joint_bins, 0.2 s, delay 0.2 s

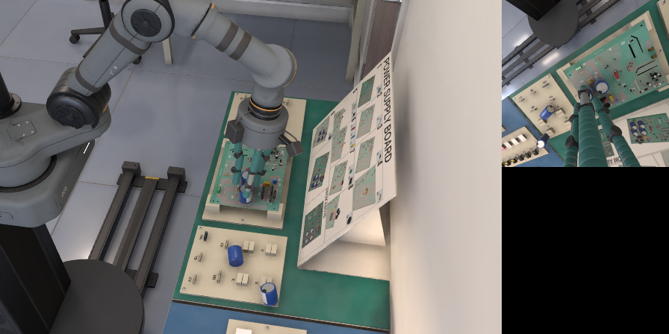R joints -41 40 32 91 -29 77 152, 529 75 880, -16 -12 -98, -20 98 -8, 35. Torso joints 670. Base. Camera 656 -700 1775, -10 67 -73, 99 15 0

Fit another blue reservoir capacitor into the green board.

133 133 122 136 129 113 107 69 128 128 128 128
